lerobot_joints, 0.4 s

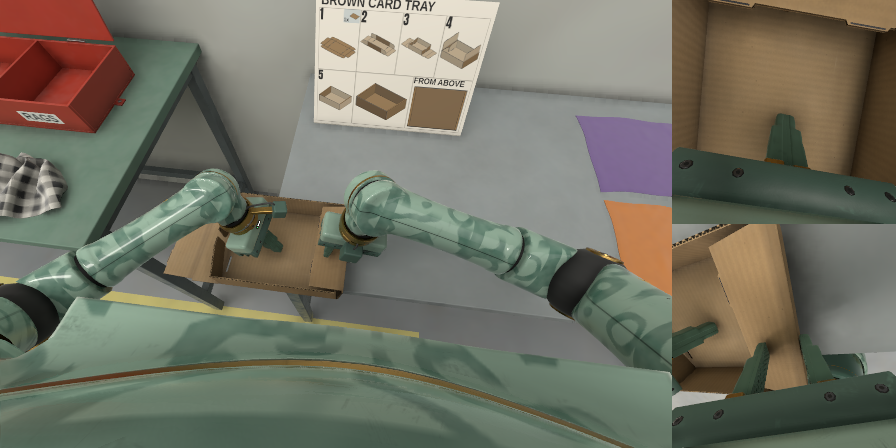R joints 44 16 -75 105 78 -103 111, 326 27 849, -1 24 -97, 0 -97 -24, 38. L joints 16 39 -40 108 79 -92 -28, 345 171 798, -1 -35 -94, -100 9 -3, 0. Torso joints 383. Base. Head 7 63. Camera 113 8 1399, 45 5 -89, 12 -99 0
{"right_j1.pos": 44.2, "right_j2.pos": 16.1, "right_j3.pos": -75.1, "right_j4.pos": 105.2, "right_j5.pos": 77.8, "right_j6.pos": -103.0, "right_j7.pos": 110.6, "right_grip.pos": 34, "left_j1.pos": 15.9, "left_j2.pos": 38.9, "left_j3.pos": -39.9, "left_j4.pos": 108.1, "left_j5.pos": 79.2, "left_j6.pos": -91.8, "left_j7.pos": -28.0, "left_grip.pos": 0, "t1.pos": 382.6, "forward.pos": 0.0, "left.pos": 0.0, "turn_left.pos": 0.0, "pan.pos": 6.9, "tilt.pos": 63.0}

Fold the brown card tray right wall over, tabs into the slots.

{"right_j1.pos": 44.4, "right_j2.pos": 15.6, "right_j3.pos": -75.5, "right_j4.pos": 104.1, "right_j5.pos": 77.9, "right_j6.pos": -103.5, "right_j7.pos": 110.8, "right_grip.pos": 33, "left_j1.pos": 15.7, "left_j2.pos": 38.4, "left_j3.pos": -40.0, "left_j4.pos": 106.9, "left_j5.pos": 78.6, "left_j6.pos": -91.0, "left_j7.pos": -29.0, "left_grip.pos": 0, "t1.pos": 383.1, "forward.pos": 0.1, "left.pos": 0.2, "turn_left.pos": 0.0, "pan.pos": 6.9, "tilt.pos": 63.0}
